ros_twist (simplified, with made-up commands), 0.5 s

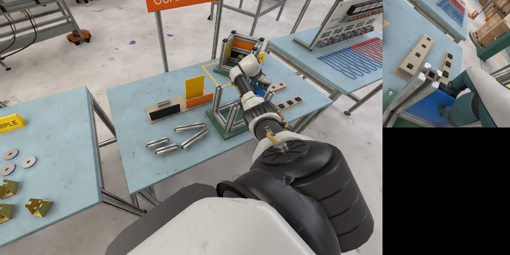R 386 -723 180, -4 -5 -100, -26 -96 6, 1, tips 14 36 124, 24 51 126, 5 53 125, -10 44 56, -21 39 53. Base. Head -35 55. Camera 50 -47 766, 47 -33 -82, -57 -82 0

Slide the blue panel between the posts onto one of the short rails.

twist: {linear: {x: 0.000, y: 0.000, z: 0.000}, angular: {x: 0.00, y: 0.00, z: 0.00}}
gripper: {position: 0.028}
thumb: {thumb_x: -0.005, thumb_y: -0.061, thumb_z: 0.015}
index: {index_x: 0.006, index_y: 0.060, index_z: 0.009}
middle: {middle_x: 0.001, middle_y: 0.040, middle_z: 0.008}
ring: {ring_x: 0.000, ring_y: -0.004, ring_z: 0.013}
little: {little_x: -0.001, little_y: 0.000, little_z: 0.004}
cmd_vel: {linear: {x: 0.000, y: 0.000}, angular: {z: 0.000}}
head: {pan: 0.00, tilt: 0.00}
